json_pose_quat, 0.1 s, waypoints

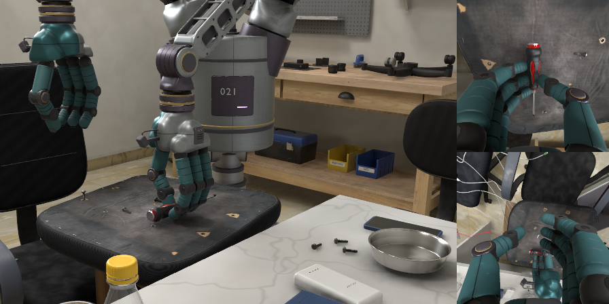R 692 -474 199, 0 0 -100, -87 48 0, 39, tips 0 -35 231, 37 32 234, 0 32 234, -37 32 234. L 779 -192 1, 2 -1 -100, -70 -71 -1, 17, tips 0 25 231, 37 -25 234, 0 -20 234, -37 -14 235. Camera 2074 -178 461, -97 8 -25, 8 100 1
{"right": {"position": [0.692, -0.474, 0.199], "rotation": [0.002, -0.508, 0.862, 0.001], "gripper": 0.039, "thumb": [0.000, -0.035, 0.231], "index": [0.037, 0.032, 0.234], "middle": [0.000, 0.032, 0.234], "ring": [-0.037, 0.032, 0.234]}, "left": {"position": [0.779, -0.192, 0.001], "rotation": [0.001, -0.924, 0.381, -0.011], "gripper": 0.017, "thumb": [0.000, 0.025, 0.231], "index": [0.037, -0.025, 0.234], "middle": [0.000, -0.020, 0.234], "ring": [-0.037, -0.014, 0.235]}}

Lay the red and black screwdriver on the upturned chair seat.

{"right": {"position": [0.692, -0.473, 0.199], "rotation": [0.002, -0.509, 0.861, 0.002], "gripper": 0.037, "middle": [0.000, 0.033, 0.234], "ring": [-0.037, 0.031, 0.235]}, "left": {"position": [0.780, -0.192, -0.003], "rotation": [-0.001, -0.924, 0.381, -0.012], "gripper": 0.003, "thumb": [0.000, 0.011, 0.226], "index": [0.037, -0.019, 0.232], "middle": [0.000, -0.011, 0.230], "ring": [-0.037, -0.007, 0.232]}}
